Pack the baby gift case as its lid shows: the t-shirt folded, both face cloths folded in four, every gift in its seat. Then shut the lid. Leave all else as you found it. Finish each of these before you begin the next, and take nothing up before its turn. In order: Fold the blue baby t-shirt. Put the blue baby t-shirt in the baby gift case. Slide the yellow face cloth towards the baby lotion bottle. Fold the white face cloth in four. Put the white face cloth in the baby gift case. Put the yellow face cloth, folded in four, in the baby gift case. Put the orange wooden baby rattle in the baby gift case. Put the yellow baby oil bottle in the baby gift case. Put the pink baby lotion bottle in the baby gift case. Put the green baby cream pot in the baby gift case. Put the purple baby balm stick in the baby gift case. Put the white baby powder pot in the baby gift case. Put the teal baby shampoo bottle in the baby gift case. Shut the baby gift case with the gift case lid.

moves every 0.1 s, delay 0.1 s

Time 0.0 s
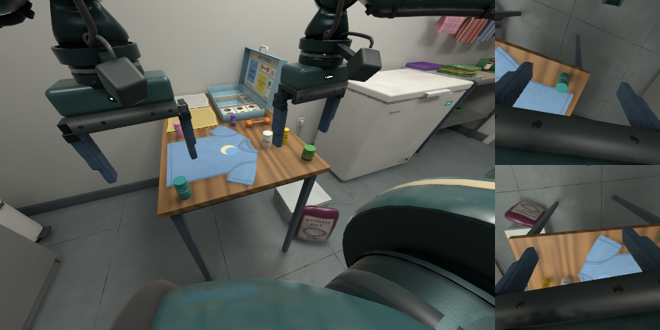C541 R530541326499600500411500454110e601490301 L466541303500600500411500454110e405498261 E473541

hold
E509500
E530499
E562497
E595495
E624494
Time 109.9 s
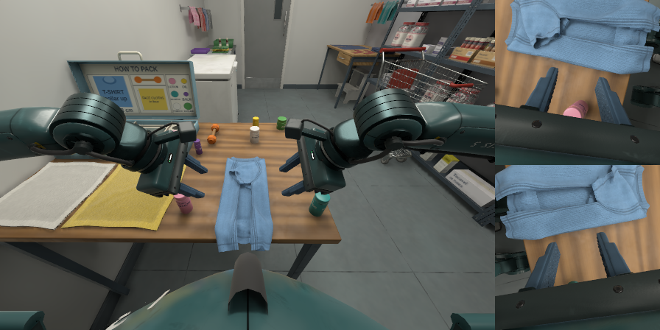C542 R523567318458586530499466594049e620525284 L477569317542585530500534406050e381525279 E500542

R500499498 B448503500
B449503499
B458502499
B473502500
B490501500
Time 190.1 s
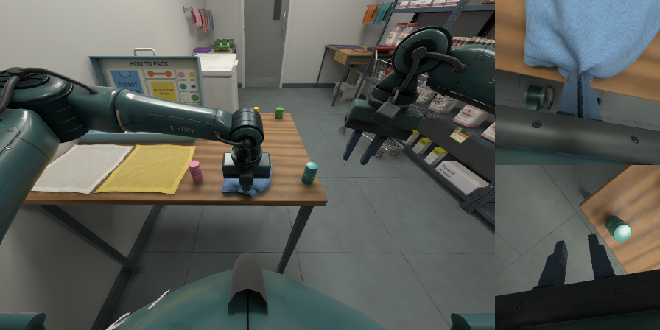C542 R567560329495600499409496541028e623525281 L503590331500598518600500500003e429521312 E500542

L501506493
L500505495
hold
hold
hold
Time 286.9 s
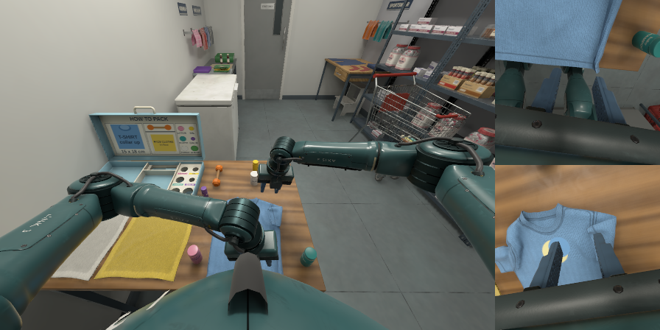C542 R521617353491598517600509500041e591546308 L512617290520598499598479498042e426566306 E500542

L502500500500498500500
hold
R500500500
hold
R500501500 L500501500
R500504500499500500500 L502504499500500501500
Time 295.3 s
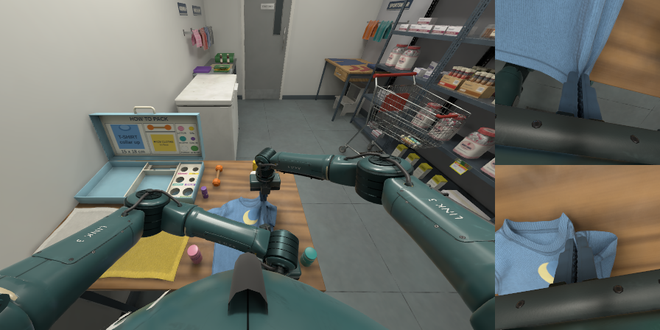C542 R517635358500600500600500504003e571558311 L520636286500600500600500504003e447576303 E500542

R500470502 L497470501
R500469503500501499500 L498470502
R502470503 L500470502500501500500
R504470502500501499500 L502470502500501499500
R505470502501501499500 L504470502500501498500
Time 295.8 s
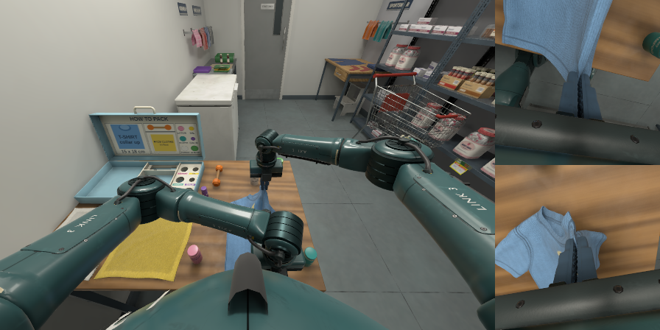C542 R518619359501600500600499502003e574549312 L519620287500600500600500502003e447570307 E500542

R505470503501501499500 L505470502500500498500
R506470503501501499500 L506470502500500498500
R507470503501501498500 L506471502500500498500
R507470503 L506470502500501498500e504474509
R506470503501500499500 L506470502500501498500e503468510
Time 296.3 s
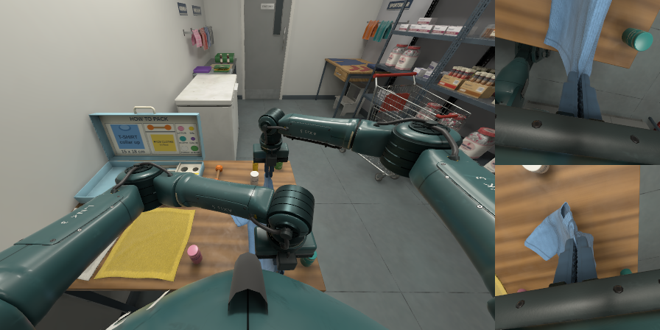C542 R521602360504600502600496500003e578540313 L522604288504600500600496501003e449563310 E500542

R507470502502500499500 L507470502500500497500
R509471502 L509471502499500497500e504477505
R512472502501501498500 L510472501500500497500e506471505
R513473502501501498500 L513473501500500497500
R514473501501500498500 L515474501500500497500
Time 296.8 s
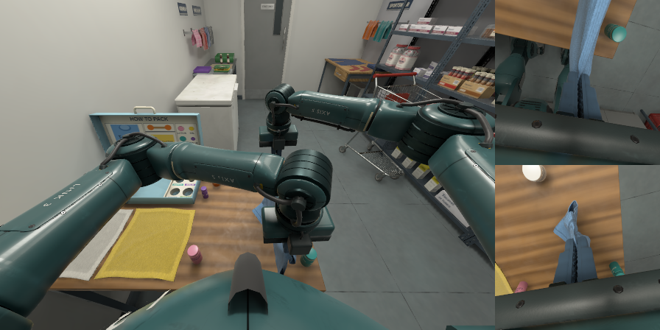C542 R526587361506600505600494499003e582532312 L526588289509600501600491501003e451548314 E500542

R517474501501500499500 L517474501500500497500
R518476501501500499500 L517475501500500497500
R516478501501500499500 L516478501500500497500
R514481501501500498500 L514481501500500497500
R511485501 L512485500500500497500
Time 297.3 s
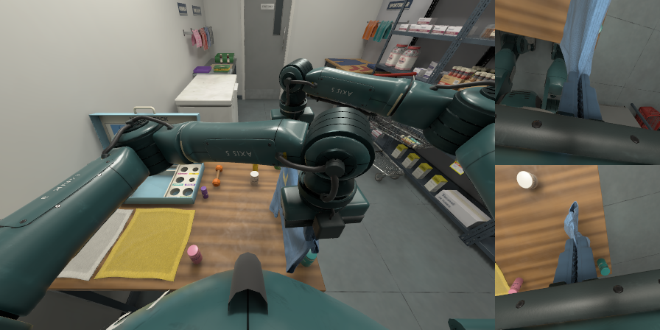C542 R535574362508599507600492499003e587525309 L535575289514599500599486501003e458540314 E500542

R508489500 L508490501
R505493500 L505493500e502491500
L503496500500500499500e501492500
R501499500 L501499500e499496500
hold
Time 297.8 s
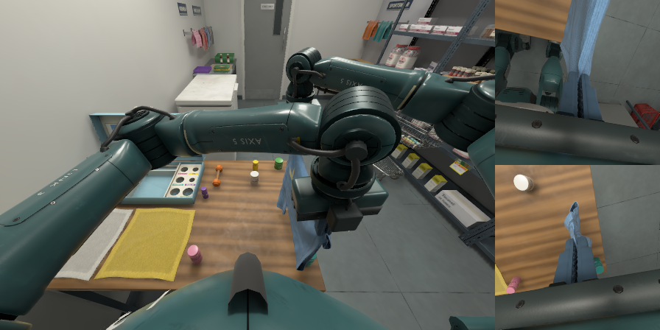C542 R538569362509599508600491499003e589523308 L538570289516599500599484501003e461536313 E500542

hold
hold
hold
hold
hold
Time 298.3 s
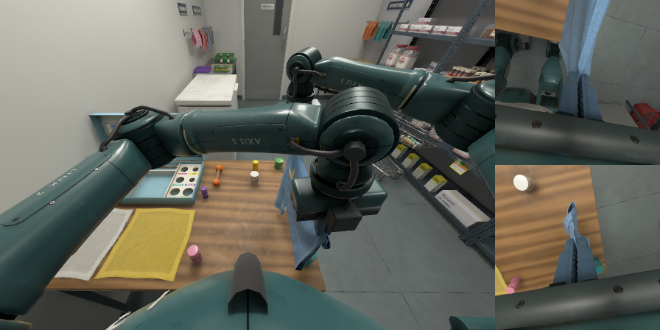C542 R538569362509599508600491499003e589523308 L538571289516599500599484501003e460536313 E500542

hold
hold
hold
hold
hold
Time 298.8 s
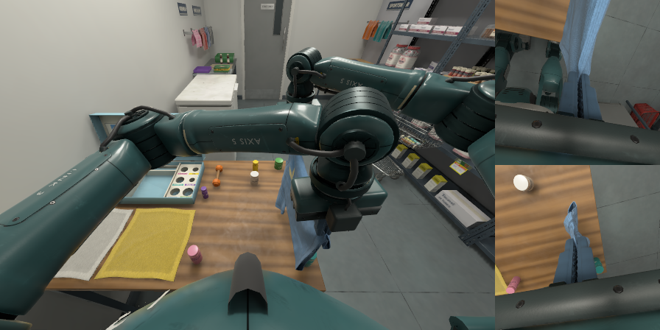C542 R538569362509599508600491499003e589523308 L538571289516599500599484501003e460536313 E500542

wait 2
R503501500501500500500 L501501500
R506503500 L503503500
R512506500 L505505500500500499500
R516508500500500501500 L507506500500501498500
R520510500 L508508501500501498500
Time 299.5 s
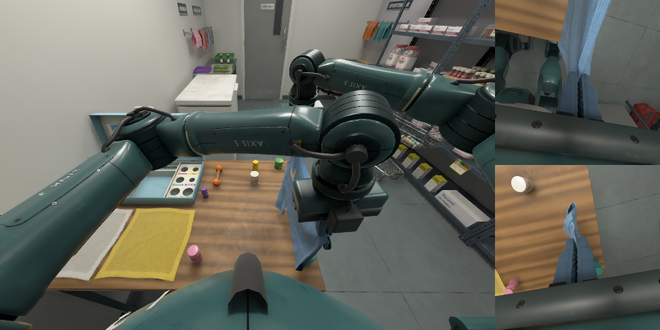C542 R541571362509599508600491499003e592524307 L539572289517599500599483501003e461536313 E500542

R521512500501500501500 L509511501500500498500
R517515500501500501500 L507513501500500497500
R510517500 L503515500
R499518500 L498519500500500498500
R491520500501500500500 L494521500500500498500
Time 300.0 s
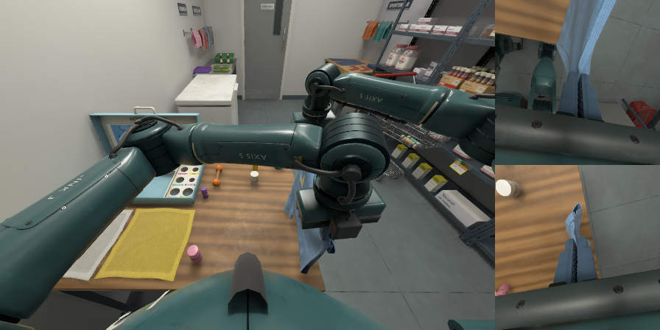C542 R549578362506599509600494499003e599528304 L543578290520598500598480500003e462540313 E500542

R485521500 L492523500
R483522500 L491523500500500499500
R482522500501500499500 L490523499500500499500
R482523500 L489524499500500499500
R481522500 L488524500500500498500
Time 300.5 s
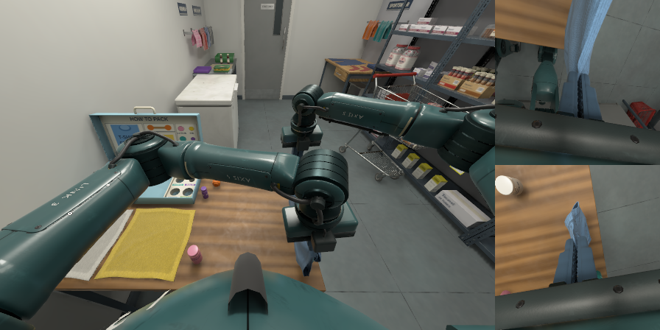C542 R542589362507599510600493499003e595533307 L539590290523597500597477500003e455547313 E500542

R481521500501500500500 L487522500
R480520500e484506507 L484521499500500498500
R480520500501500500500 L483520499500500497500
R480519501501500500500 L480520500500500497500
R479519500501500500500 L480520500500500497500
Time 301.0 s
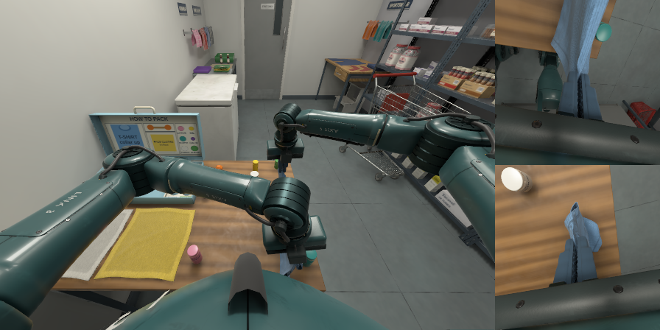C542 R532600362507599512600493499003e587537310 L531602289527596500596473500003e445555313 E500542

R479519500502500500500 L479519500500500497500
R479519500 L479519499500500497500
R479519500 L479519500500500497500
R479519500501500500500 L479519500
R479519500502500500500 L479519500500500497500
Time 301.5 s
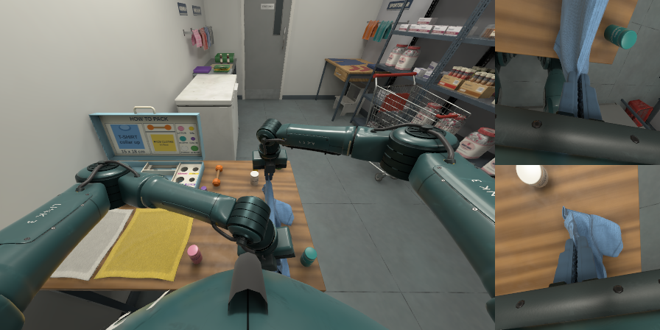C542 R520611362507599513600493499003e577543313 L520612289532595500595468500003e430561309 E500542

R479519500 L479519499500500497500
R479518500 L479519499500500497500
R479519500501500500500 L480519499500501497500
R480519500502500500500 L480519500500500497500
R480519499 L479519500500500497500
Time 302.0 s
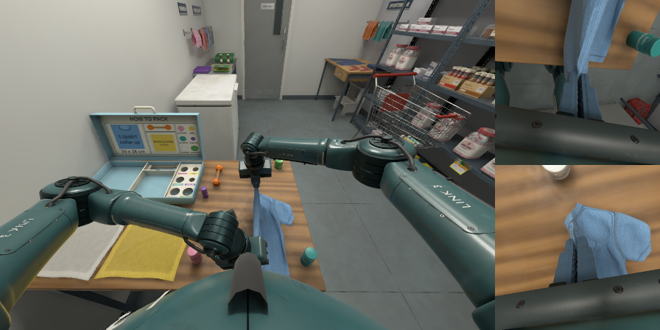C542 R509621362507599515600493499003e566549314 L509623289537593500593463500003e415566302 E500542

R479518500501499500500 L479519500500500497500e474501483
R478519500501499500500 L479519499500500497500e476499484
R479519500502500500500 L479519500500500497500
R480519500 L479519500500500497500
R480518500502500500500 L479519500499500497500
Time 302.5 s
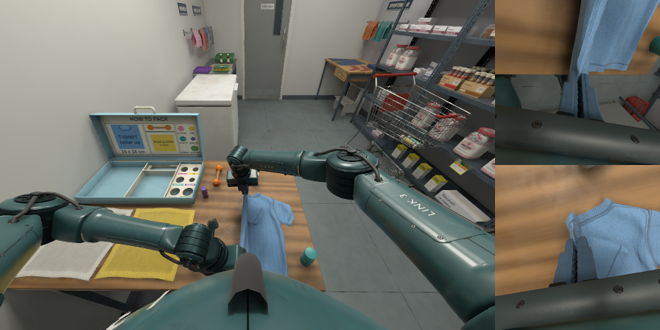C542 R498632362507598517600493499003e553556312 L498633289542591500591458500003e401567293 E500542

R479518500 L480518500500500497500
R482516500501500501500 L482516500500500497500
R485513500501500501500 L484514499
R489510500 L489510500500500499500
R492506500501499500500 L493506500500500499500
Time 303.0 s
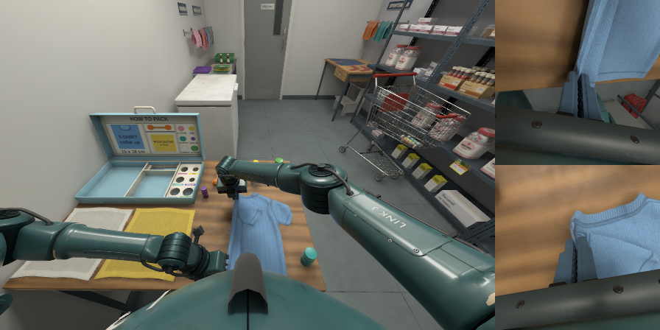C542 R488640362506598519600494499003e540562308 L488642289546589500589454500003e392567284 E500542

L496503500
hold
hold
hold
R500501500500501500500
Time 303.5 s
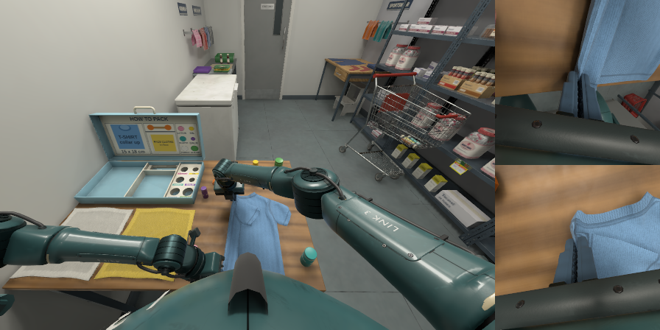C542 R486642362506598520600494500003e537563307 L486644289547588500588453500003e390567282 E500542

R499501500500501501509 L500501500500500500509
R498502500
R498502501500500501510 L499501500500500500510
R497501500500500502505 L498500500500500500505
R496500500500500502500 L496500500
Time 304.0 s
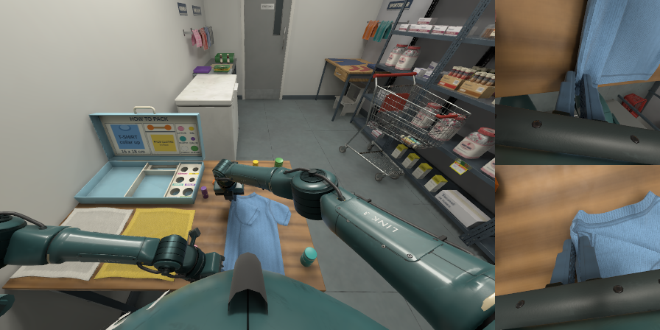C542 R485643362505598520600495499013e537563306 L486644289547588500588453500013e390567282 E500542

R496500500501500502500 L496499500500500500505
R495500500501499503510 L496498500500500500510
R494500500501499504500 L495497500
R493500500501500504500 L494497500
R491499499501500504500 L493496500
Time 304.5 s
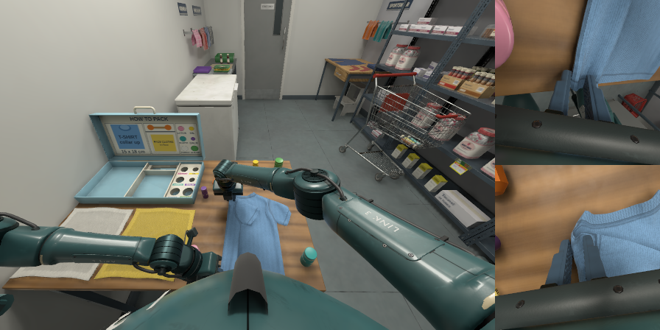C542 R483643362499598521600501500018e538563306 L483644289547588500588453500018e389566281 E500542

R490496500501499505500 L492494500500500501500e495491499
R493490500501499504500 L493489500500500503500e497490502
R496485499501500503505 L495484500500500505505e500491504
R500481498500500503500 L497480499500500507500e502492507
R503479497499500502506 L499478499500500508503e504492510
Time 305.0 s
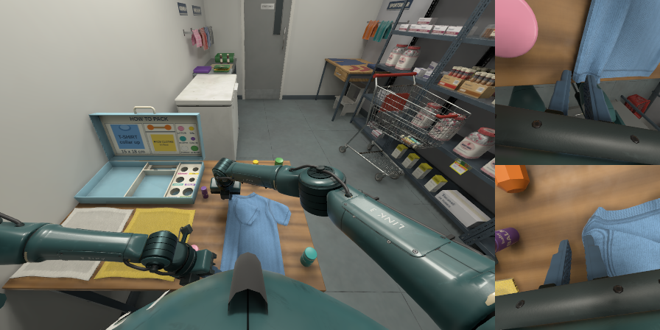C542 R479639362492597523600508500018e541562308 L480639289543590500590457500021e386561280 E500542

R509478498 L504478500500500507500e508493514
R515479497 L509480502500500505500
R523480497499500499500 L514482503499500504500
R529480497498500498500 L519483504500500503500
R532480496498500497500 L521485504500500503500
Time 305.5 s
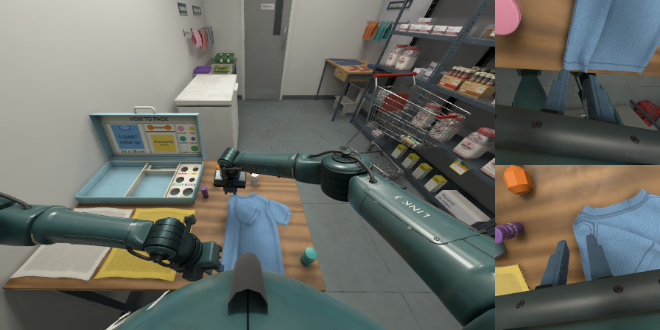C542 R485627360491597522600509500024e554555312 L483628290533594500594467500024e391558288 E500542

R533480496498500497500 L521485504
R532480496498501497500 L521484504500499502500
R532480496498501497500 L520484504500500503500
R531481497498500497500 L520485504500500503500e525492520
R528483497498500497500 L518487504500500502500
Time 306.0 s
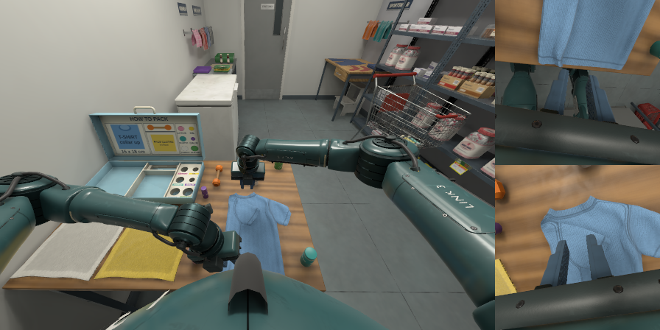C542 R503617358496598519600504499024e570548313 L494619292528596500596472500024e404558299 E500542

R521487497 L514490503
R513492498499500498500 L509493502500500501500
R506496499 L504497501
R502499500
hold
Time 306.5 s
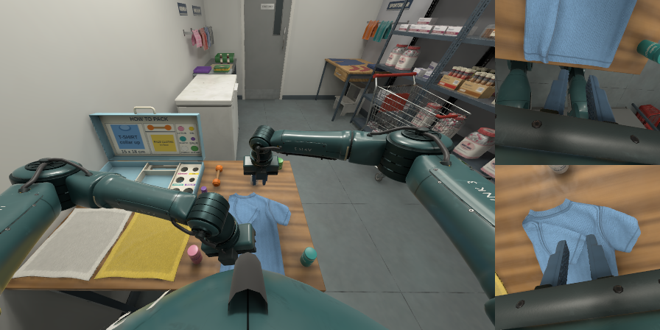C542 R512611357500599517600500500024e578543312 L500614293525597500597475500024e412555304 E500542

L500500500
R500501500
R503504499 L503503500
R507508497499500500500 L508506499500500501500
R513513496497500500500 L515512497500500503500
R517518495496500500500 L520516496500500504500
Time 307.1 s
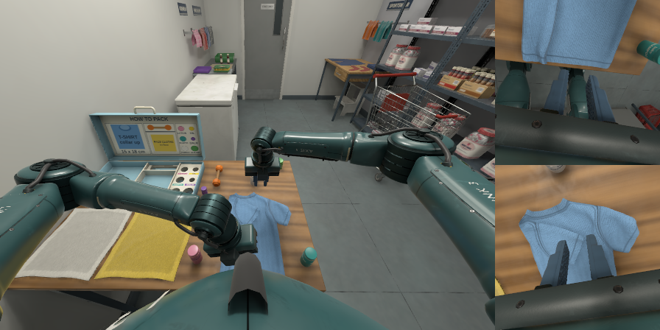C542 R514612356500599517600500500024e579544312 L502616293525597500597475500024e414556305 E500542

R521522494496500500500 L524520496500500505500
R523525492495500500500 L527522496500500505500
R525525492495500500500 L528523495500500505500
R525526492495500500500 L528523495500500505500
R524525492495500500500 L527522496500500505500e540510500
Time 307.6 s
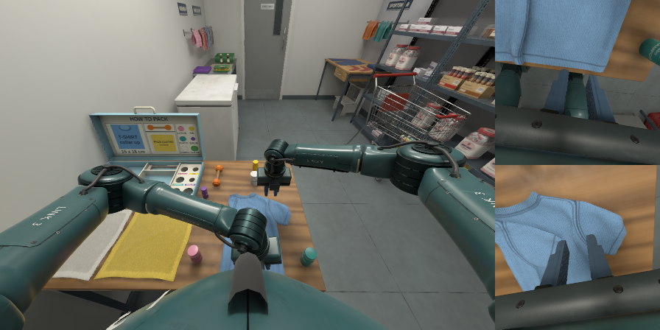C542 R525624353500600508600500500024e586550309 L515626290516599500599484500024e433563309 E500542

R523525492495500500500 L526522496500500505500
R519523494497500500500 L521520497501500505500
R514521496498500500500 L515520497501500505500
R509519497 L509519498500500504500
R505517498499500500500 L505518499500500503500
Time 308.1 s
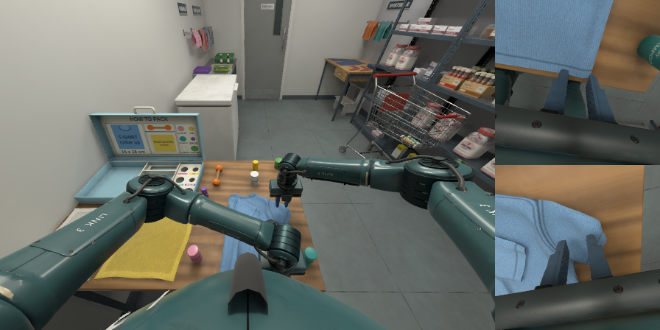C542 R536637350500600501600500500024e591556306 L527638288506600500600494500024e451569307 E500542

R503515499 L502516499500500503500
R502513499 L501513500500500503500
R501510500 L501510500
R500506500 L500507500500500501500
R500502500 L500503500
